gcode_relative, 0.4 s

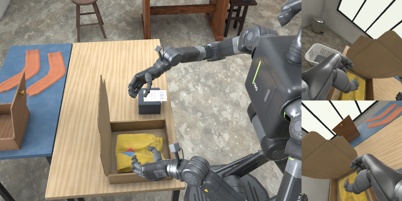R 506 -163 230, 28 88 -38, 88 -40 -27, 50, tips 15 15 124, 21 80 126, 4 81 125, -13 81 122, -27 86 109. L 500 138 230, 31 -87 -38, -86 -42 27, 47, tips 15 -18 124, 21 -78 126, 4 -81 126, -13 -79 121, -28 -85 109. Base. Camera 509 689 1088, -4 -69 -73, -100 7 0

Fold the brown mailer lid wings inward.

T1 G91 G1 X36.7 Y-32.9 Z4.0 A-5.0 B-10.5 C7.4 S40.9
T1 M100 (thumb) -0.1 -0.4 0.1
T1 M100 (index) 0.0 -2.4 0.1
T1 M100 (middle) 0.0 -2.1 0.1
T1 M100 (ring) 0.0 -2.2 0.0
T1 M100 (little) 0.4 -4.9 0.5
T2 G91 G1 X35.5 Y33.3 Z4.3 A5.3 B-9.7 C-7.3 S35.7
T2 M100 (thumb) 0.0 -4.8 -0.9
T2 M100 (index) 0.0 4.9 -1.0
T2 M100 (middle) 0.0 2.4 -1.0
T2 M100 (ring) 0.0 1.2 0.0
T2 M100 (little) -0.1 3.8 0.1
